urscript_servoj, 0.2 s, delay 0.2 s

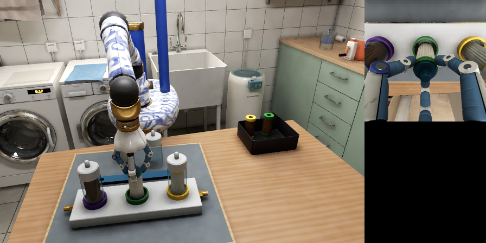R joints 7 44 14 73 -11 64 -52, 625 7 1002, 1 0 -100, 51 86 0, 36, tips 0 -26 146, 23 13 146, -22 13 146. Torso joints 582. Base. Camera 1278 70 1507, -88 11 -47, 13 99 -2
servoj([0.1281, 0.7655, 0.2418, 1.2729, -0.1902, 1.1195, -0.9102])
rq_move(190)
set_thumb([0.000, -0.026, 0.146])
set_index([0.023, 0.013, 0.146])
set_middle([-0.022, 0.013, 0.146])
set_torso([0.582])
set_base([0.000, 0.000, 0.0000])

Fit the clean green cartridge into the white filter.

servoj([0.1342, 0.7675, 0.2498, 1.2722, -0.1965, 1.1196, -0.9451])
rq_move(213)
set_thumb([0.000, -0.027, 0.146])
set_index([0.025, 0.013, 0.146])
set_middle([-0.023, 0.013, 0.146])
